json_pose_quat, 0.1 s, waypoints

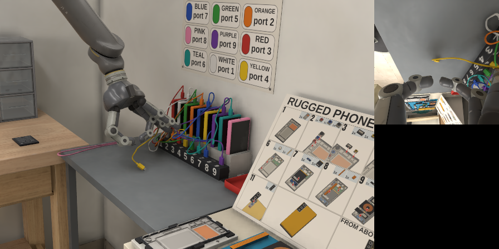R 588 -86 82, -3 -45 -89, 95 -29 11, 12, tips 0 -19 158, 30 125 157, 0 16 160, -30 122 159. Base. Camera -263 -810 473, 80 53 -29, 56 -83 4
{"arm": {"position": [0.588, -0.086, 0.082], "rotation": [0.179, 0.789, 0.567, -0.151], "gripper": 0.012, "thumb": [0.000, -0.019, 0.158], "index": [0.030, 0.125, 0.157], "middle": [0.000, 0.016, 0.160], "ring": [-0.030, 0.122, 0.159]}, "base": [0.000, 0.000, 0.000]}

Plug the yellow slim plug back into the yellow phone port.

{"arm": {"position": [0.590, -0.086, 0.065], "rotation": [0.205, 0.762, 0.591, -0.167], "gripper": 0.013, "ring": [-0.030, 0.125, 0.157]}, "base": [0.000, 0.000, 0.001]}
